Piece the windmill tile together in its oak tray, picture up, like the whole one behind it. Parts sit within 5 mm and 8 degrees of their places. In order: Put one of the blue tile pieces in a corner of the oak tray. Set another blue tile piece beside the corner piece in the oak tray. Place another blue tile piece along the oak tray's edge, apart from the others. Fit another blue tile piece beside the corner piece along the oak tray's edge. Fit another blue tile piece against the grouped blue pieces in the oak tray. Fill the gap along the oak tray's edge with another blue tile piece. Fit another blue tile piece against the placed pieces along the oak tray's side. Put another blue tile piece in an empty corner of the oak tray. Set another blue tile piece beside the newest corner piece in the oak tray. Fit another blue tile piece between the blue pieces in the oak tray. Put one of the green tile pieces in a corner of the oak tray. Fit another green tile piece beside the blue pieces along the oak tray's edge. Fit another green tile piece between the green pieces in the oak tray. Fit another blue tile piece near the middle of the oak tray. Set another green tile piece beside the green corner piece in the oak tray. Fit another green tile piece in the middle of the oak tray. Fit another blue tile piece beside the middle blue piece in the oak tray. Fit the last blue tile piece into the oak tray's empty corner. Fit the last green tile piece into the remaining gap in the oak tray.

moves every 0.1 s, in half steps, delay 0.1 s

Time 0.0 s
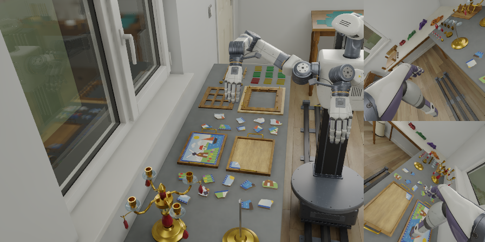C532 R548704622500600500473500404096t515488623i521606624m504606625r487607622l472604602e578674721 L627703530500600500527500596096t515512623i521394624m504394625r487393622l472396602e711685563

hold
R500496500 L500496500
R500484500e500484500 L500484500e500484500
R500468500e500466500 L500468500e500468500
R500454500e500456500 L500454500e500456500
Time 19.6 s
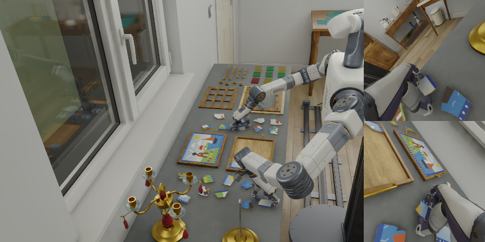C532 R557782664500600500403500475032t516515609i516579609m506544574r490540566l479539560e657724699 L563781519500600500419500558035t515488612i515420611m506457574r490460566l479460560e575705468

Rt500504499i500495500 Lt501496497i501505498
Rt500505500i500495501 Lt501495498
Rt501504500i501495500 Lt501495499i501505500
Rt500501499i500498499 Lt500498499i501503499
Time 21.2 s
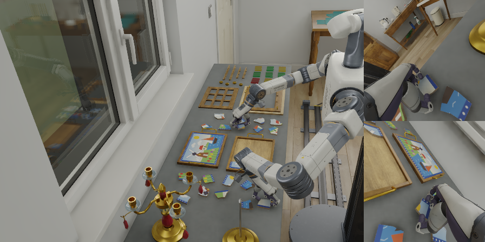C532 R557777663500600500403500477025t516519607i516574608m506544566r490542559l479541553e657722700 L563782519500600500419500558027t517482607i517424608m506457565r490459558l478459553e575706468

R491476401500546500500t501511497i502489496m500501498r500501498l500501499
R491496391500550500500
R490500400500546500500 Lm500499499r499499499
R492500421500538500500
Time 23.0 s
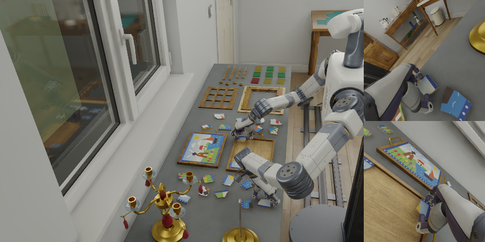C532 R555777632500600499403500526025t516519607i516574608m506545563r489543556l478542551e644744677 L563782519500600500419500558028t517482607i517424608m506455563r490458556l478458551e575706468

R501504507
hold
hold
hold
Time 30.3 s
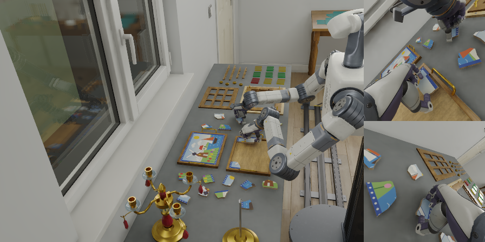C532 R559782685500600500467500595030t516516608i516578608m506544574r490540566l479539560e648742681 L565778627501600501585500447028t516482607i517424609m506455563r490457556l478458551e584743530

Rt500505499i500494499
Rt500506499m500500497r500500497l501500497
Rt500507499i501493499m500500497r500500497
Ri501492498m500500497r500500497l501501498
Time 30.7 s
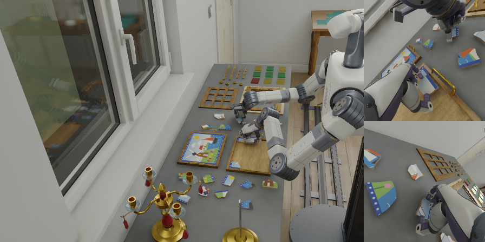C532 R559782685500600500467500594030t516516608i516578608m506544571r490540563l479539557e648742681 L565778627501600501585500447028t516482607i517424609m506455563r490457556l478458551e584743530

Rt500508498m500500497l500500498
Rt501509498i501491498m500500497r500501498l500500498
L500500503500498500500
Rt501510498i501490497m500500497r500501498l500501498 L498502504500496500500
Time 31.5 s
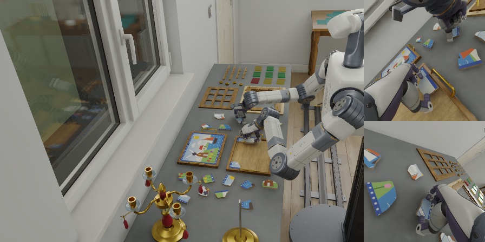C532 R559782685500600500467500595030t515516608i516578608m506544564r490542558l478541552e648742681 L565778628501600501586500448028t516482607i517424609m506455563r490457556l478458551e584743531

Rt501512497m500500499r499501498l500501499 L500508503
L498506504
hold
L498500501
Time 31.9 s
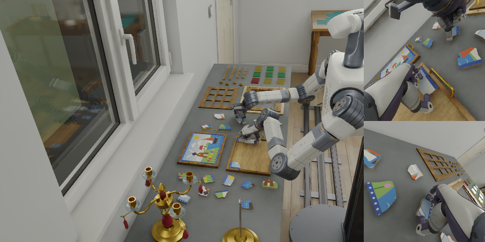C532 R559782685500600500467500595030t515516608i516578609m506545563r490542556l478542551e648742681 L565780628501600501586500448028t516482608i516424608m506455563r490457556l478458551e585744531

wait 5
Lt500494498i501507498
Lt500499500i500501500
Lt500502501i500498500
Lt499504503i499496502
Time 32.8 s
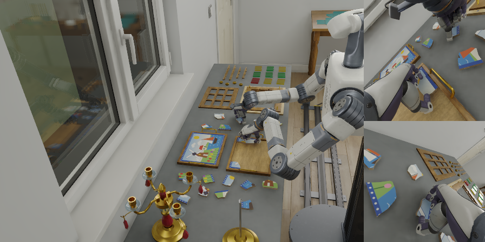C532 R559782685500600500467500595030t515516608i516578609m506545563r490542556l478542551e648742681 L565780628501600502586500448028t516483608i516424608m506455563r490457556l478458551e585744532

Lt499504502m500500501
Lm500501505r500502504l500500503
R498500501 L498498501t500501499
R498494501 L498494501i500498500m500501504r500501504l500501501
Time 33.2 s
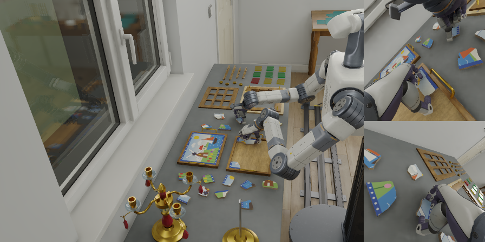C532 R559782685500600500467500594030t515516608i516578609m506545563r490542556l478542551e648742681 L565780628501600502586500448033t515486610i515421610m506455564r490458557l478458552e585744532

R500486500t502512497i501489497r500501500 L500488500i500499500l500501501
R500478500 L501480502m500500504r500500502l500500502
R498476488500490500500 L494480487i500501500m500500505r500501503l501502503
R495478465500472500500 L481484464r500501504l501501504e485492466
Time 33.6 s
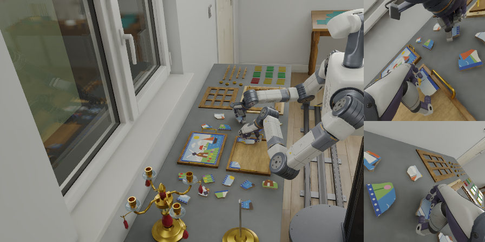C532 R559779685500600500467500594030t515516608i516578609m506545563r490543556l478542551e648741681 L564777628501600502586500448034t516486609i515420610m506456569r490459561l478459554e584743532

R489480436500448500500 L464488431500498500500m500500503l501500502e479490434
R485482409500426500500 L450488401500496500500r500500502l500500502e480488407
R482484390500412500500 L440488381499496498500e485484388
R483484385500408500500 L438488378499496498500r500500501e491478385
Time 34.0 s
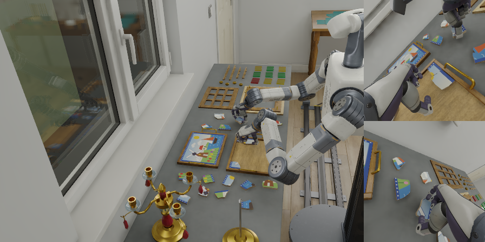C532 R557775673500600500437500578030t516516608i516578609m506545563r490543556l478542551e649740684 L558774615500600501586500449033t516486609i515420610m506456574r490460565l478460558e581741519

R480488384500408500500 L436488379500496500500l501500501e495472387
R481494386500408500500 L438492380498496501500e501466388
R481498386498408501500 L436494379498496501500l501501501e507460393
R481500386498408501500 L438496378497496500500e513454396
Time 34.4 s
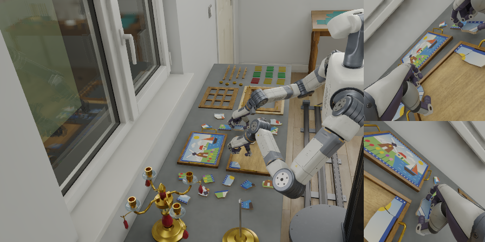C532 R553773649500600501403500523030t516516608i516578609m506545563r490543556l478542551e647737686 L545772590500600501588500452033t516486609i515420610m506456574r490460566l479460559e580736495

R480502384497406500500 L441502385
R480504384497406500500 L450506404500496500500
R478504386497408500500 L460518427
R480506387498408501500 L474534449
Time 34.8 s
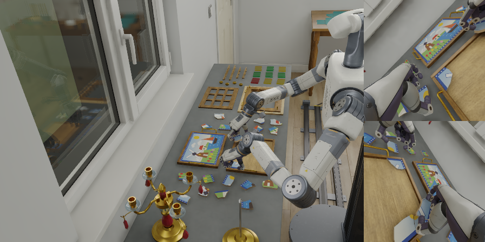C532 R549773624500600501410501457030t516516608i516578609m506545563r490543556l478542551e636733685 L533772566500600500589500454033t516486609i515420610m506456574r490460566l479461560e583727476

R480506394498414501500 L485538469
R483506407498426501500 L494532487
R487504428497442500500 L499520498
R492504450499458498500 L500510503
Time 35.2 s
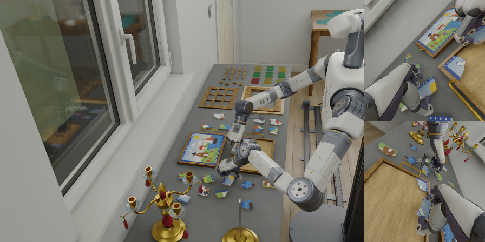C532 R545775603500600500451500413030t516516608i516578609m506545563r490543556l478542551e619730676 L529779558501600500589500455033t516486609i515420610m506456574r490460566l479461560e586726472

R496506473500476500500
R498506488
R499504498
R498504501
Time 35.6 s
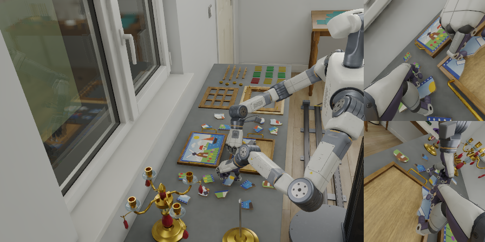C532 R544776595500600500470500405030t516516608i516578609m506545563r490543556l478542551e613730669 L529780559500600500589500455033t516486609i515420610m506456574r490460566l479461560e586726472

hold
hold
hold
R501502502500502503500 L502502499t500499499i500500499
R501504502501504504500 L500502497498498501500
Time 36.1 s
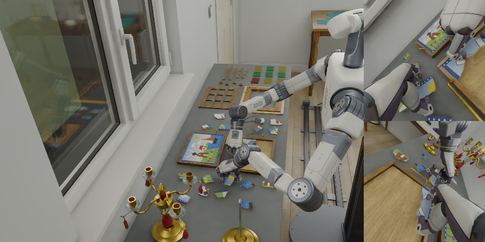C532 R544777595500600500470500405030t516516608i516578609m506545563r490543556l478542551e613730669 L529780559500600500589500455033t516486609i515420610m506456574r490460566l479461560e586726472

L500506497
R500502500 L500512500
R499500498501500502500 L500512500
L500508500
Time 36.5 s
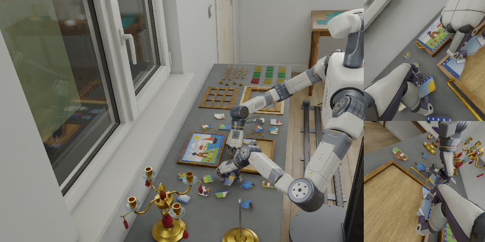C532 R544777596498600500468500405030t516516608i516578609m506545563r490543556l478542551e614730670 L529781558500600499590500456032t516485608i515420609m506456574r490460566l479461560e587727472

hold
hold
hold
R499502498 Lt501495498i501505498
R497502497499498498500
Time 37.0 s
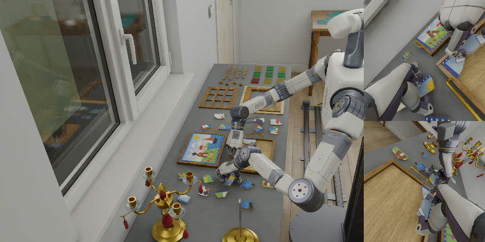C532 R544777596497600501468500405030t516516608i516578609m506545563r490543556l478542551e614730670 L529782558500600500590500456032t516485608i515420609m506456574r490460566l479461560e587728472

R499504498
R500506500 Lt500496500i500505500
R500508500 Li500505500
R500508500 Lt500497500
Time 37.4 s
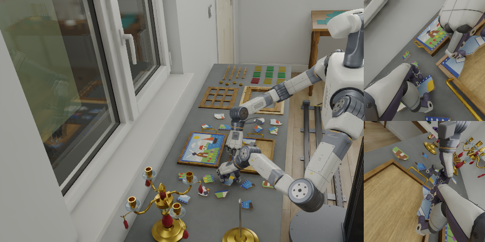C532 R544778595498600500469500405030t516516608i516578609m506545563r490543556l478542551e613731669 L529782558500600500590500456023t516480606i516427607m506456574r490460566l479461560e587727472

R499506498 L500500500t500499499i500502499
R499506498 Lt500495499i501506498m500500498r500499498l500499498
R496504498 Lt501491497i502510496m500500497r500500497l501500497
Lt501489497i502511496m500500497l501500497
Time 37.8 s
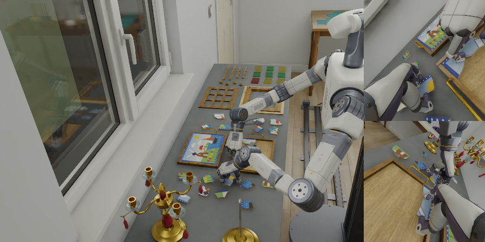C532 R543780595498600500469500405030t516516608i516578609m506545563r490543556l478542551e613731669 L529782558500600499590500456023t516480607i517427608m506456573r490460565l479461559e587727472

Lt501488497i502512496m500500497r500500497l501500497
Lm500500497r500500497
Lm500500497r500500497l500500498
Lm500500497r500500497l500500498
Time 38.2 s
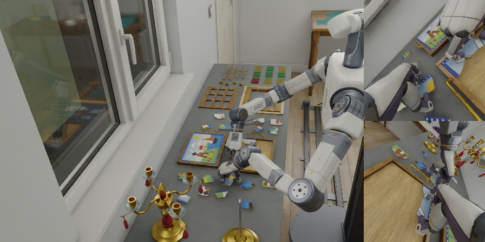C532 R543780595498600500469500405030t516516608i516578609m506545563r490543556l478542551e613731668 L529782558500600499590500456023t517480607i517427608m506456569r490460561l479461555e587727472

hold
Lm500500497r500499497l500499498
hold
Lm500500497l500499498
hold
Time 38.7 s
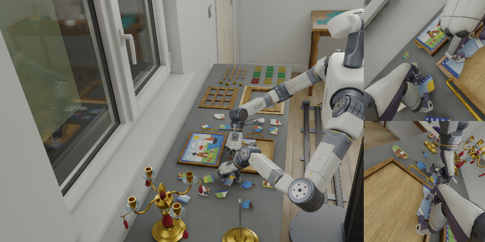C532 R543780595498600500469500405030t516516608i516578609m506545563r490543556l478542551e613731668 L529782558500600499590500456023t517480607i517427608m506456565r490460558l479460553e587727472

Rt500506499i501494499 Lm500499498r500499499l500499499
Rt499500500i500499500
Rt499498502i499502503
Rt500496507i500502506 Lr499499499
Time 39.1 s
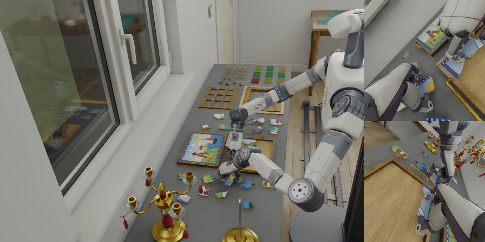C532 R543780595498600500469500405030t516516608i516578609m506545563r490543556l478542551e613731668 L529782558500600499590500456024t517480607i517427608m506455563r490459557l478459551e587727472

Ri500503505
R500502500i499505505
Rt500499501i499507504
Ri499508504
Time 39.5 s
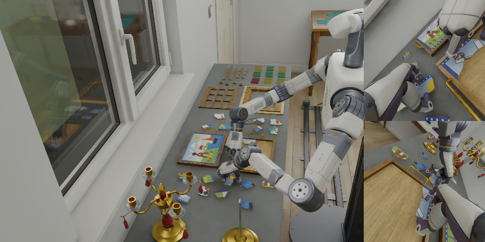C532 R543779595498600500469499405034t516512615i516577614m506545563r490543556l478542551e613731668 L529782558500600499590500456024t517480607i517428608m506455563r490458556l478459551e587727472

R500506500i499509504
R500502500i499509503
R500496500i499509502
R499486498i499510501
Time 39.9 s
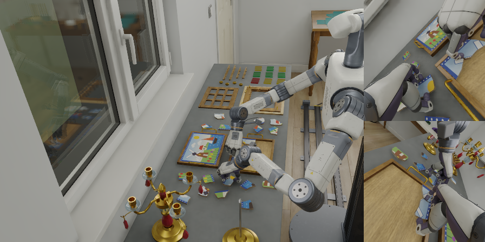C532 R543778595498600500469499405036t516511615i515579617m506545563r490543556l478542551e613731669 L529782558500600499590500456024t517480607i517428608m506455563r490458556l478459551e587727472

R496480511503510500500 L497498500
R495484538502528499500t499499500i500499499m500499504r500500503l500500502 L497494500
R493492570500552500500i500496499m500499507r500498506l501498505 L500484500
R491494599500576500500m500498507r500499504l500499503 L501472502
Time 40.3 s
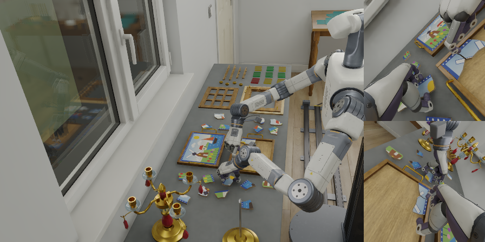C532 R542775600499600501457500410039t516511615i515587617m506544565r490543558l478542552e614730671 L528782558500600500590500456024t517480607i517428608m506455563r490458556l478459551e587727472

R489492615500590500500t500499500m500500506r500498505l501498505 L506462516
R487492620499592498500t500499500m500500504r500498504 L514456543500498500500e478502526
R487494620499594498500m500501503 L527464576500496500500e472520557
R486494621500594500500r500500502l500500502 L535482608500492500500e471540591
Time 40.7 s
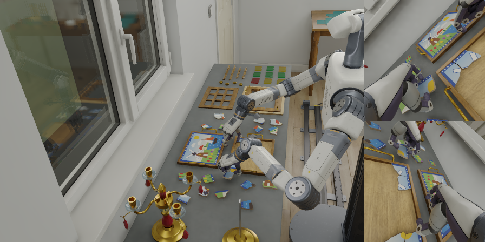C532 R540773624500600501411500454039t515510615i515584617m506543573r490540564l479539558e627731682 L531774564500600500590500457024t517480607i517428608m506455563r490458556l478459551e584727474

R487496620500594500500r500500502 L543498628500492500500e473548615
R486498621500594500500 L547502635500492500500e481546627
R486500621502596499500 L547504635500492500500e487538635
R486502621502596499500 L545506636500490500500e497530637
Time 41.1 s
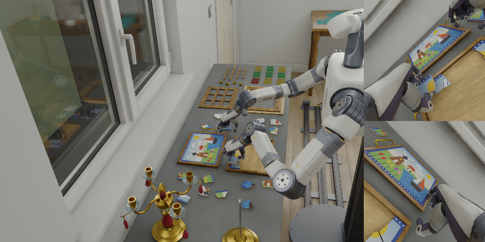C532 R537772649500600500402500520039t515510615i514584617m506544574r490540566l478539559e634734684 L539773591500600500592500462024t517480607i517428608m506455563r490458556l478459551e579735496

R487504620500594500500 L541508625500492500500e503520627
R487508620500594500500 L537508607500494500500e508512610
R487512620500594500500 L530510584500494500500e510506585
R486512618502594499500 L520508556
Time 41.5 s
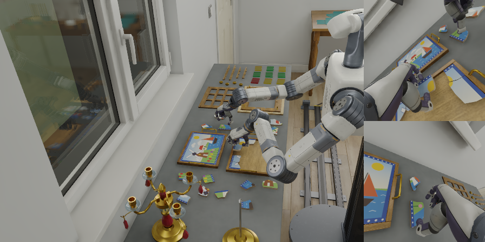C532 R534773674500600499436500577039t515510615i514584617m506544574r490540566l478539559e631735680 L548774615500600499594500467024t517480607i517428608m506455563r490458556l478459551e579740523

R487512610500588497500 L511508532
R490512594500576497500 L503510513
R492512572502560499500 L501508502
R494512549502542499500 L502506499
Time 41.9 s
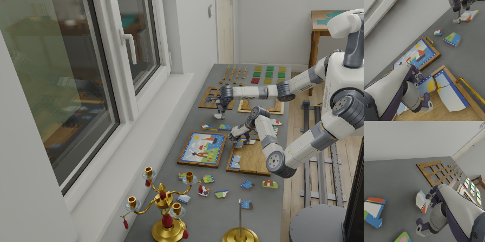C532 R532775696500600499490501599039t515510615i514584617m506544574r490540566l478539559e620733674 L550776621500600500595500468024t517480607i517428608m506455563r490458556l478459551e581740531

R496512527500524500500
R498512510500510500500
R500510503 L500500500
R500506500
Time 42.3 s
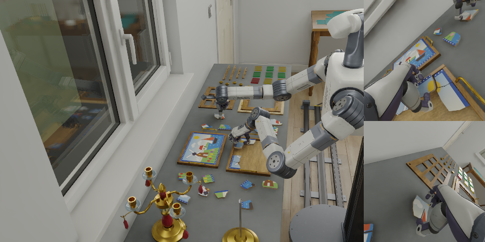C532 R531778701500600499506501600039t515510615i514584617m506544574r490540566l478539559e613729671 L550777621500600500595500468024t517480607i517428608m506455563r490458556l478459551e581741531

hold
R500502497
hold
hold
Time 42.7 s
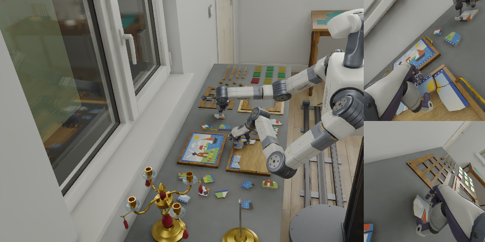C532 R531778701500600500506500600039t515510615i514584617m506544574r490540566l478539559e613730670 L550777621500600500595500468024t517480607i517428608m506455563r490458556l478459551e581741531

hold
L500502500500498500500
R501502502 L500504497500496500500
R501508502 L500504497
R500514500
R500512500
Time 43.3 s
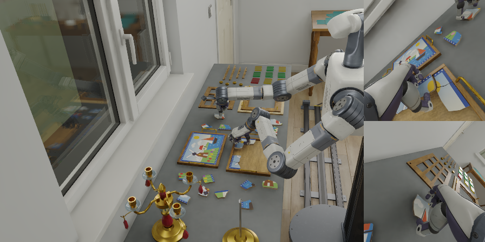C532 R531779701500600500506500600039t515510615i514584617m506544574r490540566l478539559e614730670 L550777621500600500595500470024t517480607i517428608m506455563r490458556l478459551e581741531

R500508500 L500500500
hold
hold
hold
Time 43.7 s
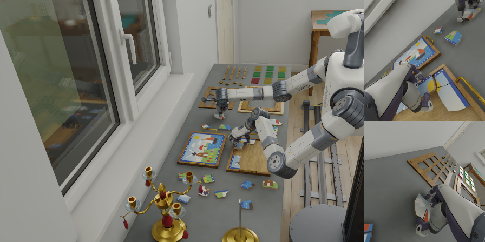C532 R531781701500600500506500600039t515510615i514584617m506544574r490540566l478539559e614730670 L550778621500600500595500470024t517480607i517428608m506455563r490458556l478459551e581741531

R499506498t500505493i501495493 L500502500
R499510498
Rt501504494i501496493 L500504500
Rt501503497i501496497 L500506500
Rt501505498i501495498 L500508500
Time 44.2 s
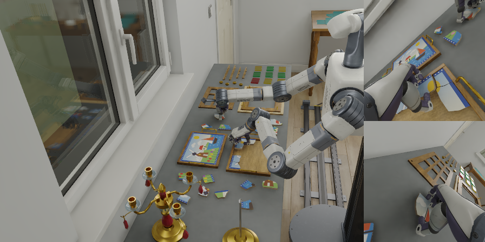C532 R531782701500600500506500600032t515515608i516579609m506544574r490540566l478539559e613730669 L550778621500600500595500470024t517480607i517428608m506455563r490458556l478459551e582741531

Ri500500499 L501506502500500503500
Rt500502500i500499500r500500499 L500506503
Rt500503500i500496499m500500498r500501498l501500498 L501506504500500500500
Rt500503499i501494498m500500497r500500497 L499504506
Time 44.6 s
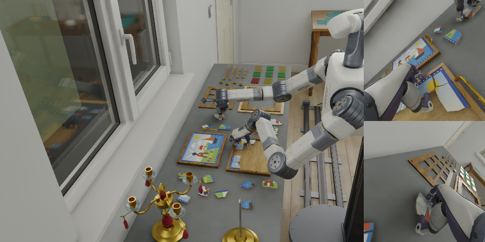C532 R531782701500600500505500600029t516517607i516578608m506544574r490540566l478539559e613730669 L550780621499600500595501470024t517480607i517428608m506455563r490458556l478459551e582742531

Rt500504499m500500497r500500497l501500497 L499500506
Rt500505499i501494499m500500497r500500497
Rt500506499i501493499m500500497l500501498
Rt500507498i501492498r500501498
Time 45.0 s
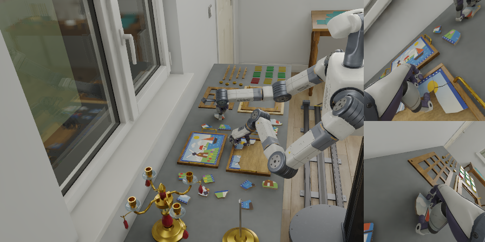C532 R531782701500600500506500600029t516517607i516578608m506544570r490540563l479539556e613730669 L550780622499600500595500470024t517480607i517428608m506455563r490458556l478459551e582742532

hold
Rt500508498i501491497m500500498r500501498l500500498
hold
Rt500509498i501489497m500501498r500501498l500501498
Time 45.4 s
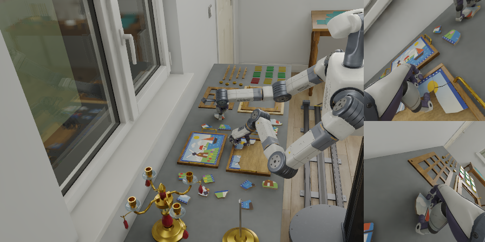C532 R531782701500600500506500600029t516517607i516578608m506544567r490541560l479540554e613730669 L550780622499600500595500470024t517480607i517428608m506455563r490458556l478459551e582742532

hold
Rt500510497i502488496m500501498r500501498l500501499
Lt500493498i500506498
Rt500512497i502487496m500500498r500501498l500500499 Lt499500500i500501500
Lt500502500i500498500
Lt499504500i500496500
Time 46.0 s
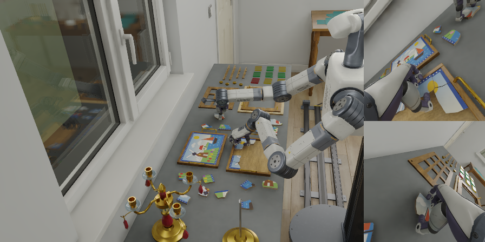C532 R531782701500600499506501600029t517518607i516578608m506545565r490542558l478541552e613730669 L550780622499600500595500470024t517480607i516428608m506455563r490458556l478459551e582742532

Lt499507502i499492502m500501503r500501502l500501501
Lt499504502i499494502m500501507r501503503l501503503
Lt500502501m500501508r500501506l501502505
Lm500500506r500500504
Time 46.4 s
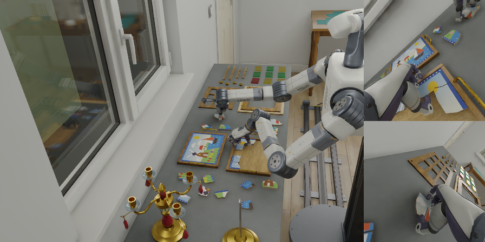C532 R531782701500600499506501600029t517518607i516578608m506545564r490543557l478541552e613730669 L550780622499600500595501470032t515486609i516422609m506456566r490459558l478460552e582742532

R500500500 L500500500m500500505r500501503l500500502
R500494500 L500494500i499497501r500500502l500500502
R501486502 L500486500i499497500r500500502
R500480500501500502500 L500474500i500499500m500500501r500500502
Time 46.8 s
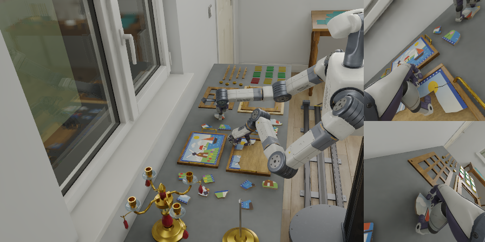C532 R531782701500600499506501600029t517518607i516578608m506545564r490543557l478541552e613730670 L550779622499600499595500470033t516486609i516420610m506457573r490461563l478461556e582742532

R504476486501492502500 L490458488500494500500i500501500r500500502l501500502
R515478462500482500500e531514519 L470444467500486500500i500501500r500500502
R525480430500468500500 L445434436500474500500
R535482398500454500500 L425428409500462500500l500500501e467476460
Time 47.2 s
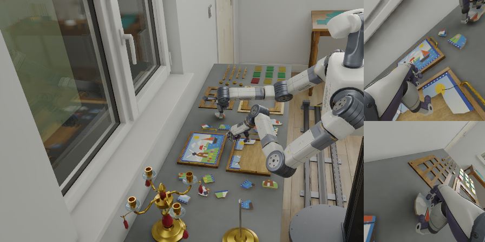C532 R533777698500600500500500600029t517518607i516578608m506545564r490543557l478541552e617732672 L547771619499600500597501474033t516486609i515420610m506457574r490460565l479461559e580740531

R543482379500444500500 L410424390500454500500e463470452
R546482374500440500500 L403422386500452500500e466466456
R546480374500440500500 L404428387500454500500e470466460
R546482374499440498500 L404440387500454500500e471468462
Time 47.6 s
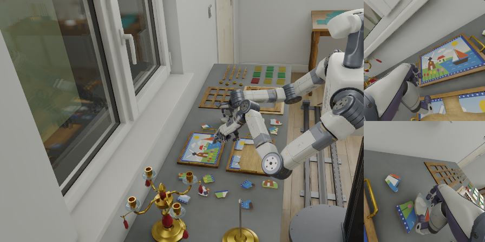C532 R541773675499600501463499593029t517518607i516578608m506545564r490543557l478541552e630738675 L530756598500600500600500504033t516486609i515420610m506457574r490460566l479461560e573734522

R546486374499440498500 L404452387500454500500e474468465
R545492375499442498500 L404456387500454500500e475464469
R543498373499440498500 L404454387498454501500
R543502373500440500500 L404454387498452501500
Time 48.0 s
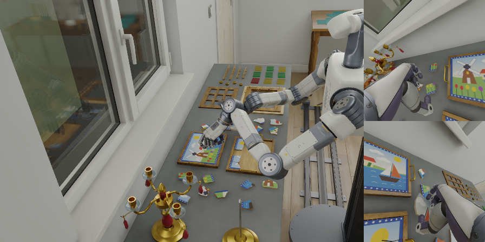C532 R551770649499600501428499569029t517518607i516578608m506545564r490543557l478541552e637741676 L510744575500600501593500537033t516486609i515420610m506457574r490460566l479461560e568727514

R542508385498446501500e508508494 L406454389500454500500
R537520400497454500500 L406454389500454500500
R529528422499462498500 L411454395498456501500
R518526446499474498500 L425454412498462501500
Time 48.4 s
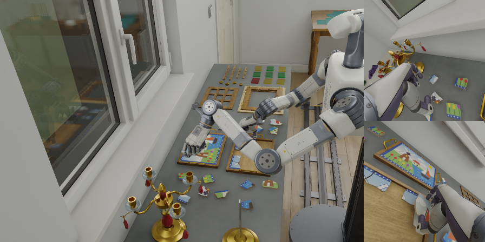C532 R560772624499600500407499536029t517518607i516578608m506545564r490543557l478541552e639744675 L490734551500600501575500566033t516486609i515420610m506457574r490460566l479461560e562718511

R510518468500484500500 L441462432498472501500
R504510489 L459480453498480501500
L477498475498488501500e493478498
R498502501 L490506490e497492497
